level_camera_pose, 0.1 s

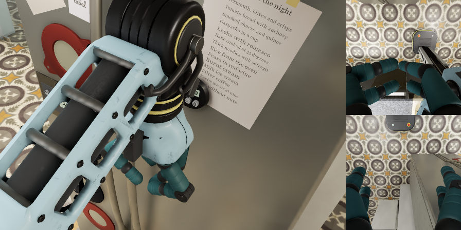R 314 354 94, 0 100 0, -85 0 53, 112, tips 19 -66 131, 19 66 131, -19 66 131, -19 -66 131. L -7 354 261, 0 100 0, 85 0 -53, 0, tips 2 0 131, 19 -14 108, -19 -13 108, -19 13 108. Camera 1876, 3 67 75, 100 -5 0
R578588273500600500415500553112t500500500i500500500m500500500r500500500 L498588315500600500585500447000t500500500i500500500m500500500r500500500

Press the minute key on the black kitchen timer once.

R579588273500600500415500553112 L498590319505599509585500447000t499500500i500501498m500501498r500500498
